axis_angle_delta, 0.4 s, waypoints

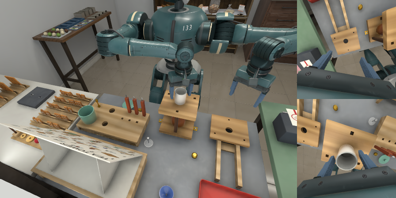R 327 84 942, 0 0 -100, 49 -87 1, 72. L 319 334 972, 1 0 -100, -51 -86 0, 87. Base. Camera 851 144 1418, -66 -28 -69, -32 94 -7

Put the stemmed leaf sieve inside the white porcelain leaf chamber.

right position: 0.2 -0.1 4.1; rotation: -0.64 0.32 -0.70 0.6
left position: 0.0 0.0 0.0
base: 0.0 0.0 0.0
